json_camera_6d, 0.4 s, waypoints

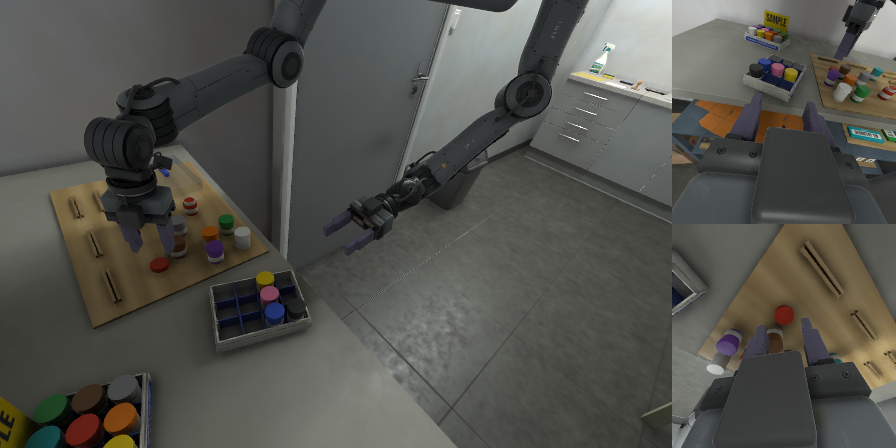R -352 39 598, -14 76 63, -99 -6 -15, 48. L 7 32 672, -76 49 -43, -65 -55 52, 60. Base. Camera 527, 14 -76 -63
{"right": {"position": [-0.352, 0.039, 0.598], "rotation": [0.079, 0.643, -0.762, -0.987, -0.057, -0.150], "gripper": 0.048}, "left": {"position": [0.007, 0.032, 0.672], "rotation": [-0.017, -0.673, -0.739, -0.650, -0.554, 0.520], "gripper": 0.060}, "base": [0.000, 0.000, 0.000]}

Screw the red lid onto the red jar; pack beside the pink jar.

{"right": {"position": [-0.360, 0.072, 0.625], "rotation": [0.079, 0.644, -0.761, -0.987, -0.057, -0.150], "gripper": 0.048}, "left": {"position": [0.007, 0.032, 0.672], "rotation": [-0.017, -0.674, -0.738, -0.651, -0.553, 0.520], "gripper": 0.060}, "base": [0.000, 0.000, 0.000]}
